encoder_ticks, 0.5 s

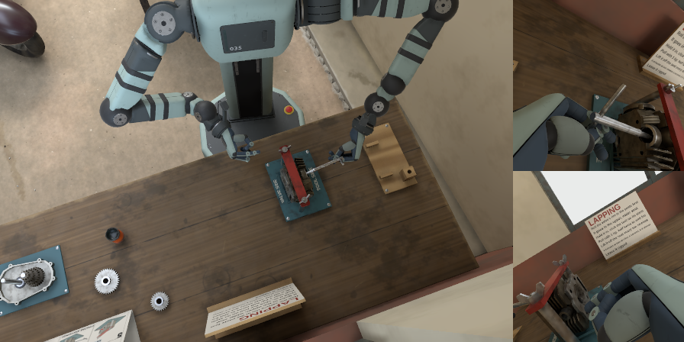R joints 49 45 58 131 -67 25 -70, 377 -14 101, 28 94 -17, 96 -29 -1, 0, tips 17 37 67, 15 40 104, 5 37 62, -8 34 55. L joints 132 77 11 127 -2 4 6, 432 202 110, 17 -94 -28, -77 -31 56, 0, tips 12 -52 97, 18 -35 102, 4 -24 94, -9 -37 46. Torso joints 770. Base. Camera 834 -46 1335, -31 2 -95, 13 99 -2
2608,2559,2709,3537,1291,2333,1256,0,17,37,67,15,40,104,5,37,62,-8,34,55,3550,2922,2172,3488,2024,2092,2112,0,12,-52,97,18,-35,102,4,-24,94,-9,-37,46,770,0,0,2048

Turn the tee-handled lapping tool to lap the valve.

2607,2558,2710,3538,1290,2335,1252,0,18,37,68,15,40,104,5,37,62,-8,34,55,3053,2791,2322,3245,1339,1898,1560,0,19,-71,82,14,-21,94,3,-23,94,-9,-36,47,770,0,0,2048
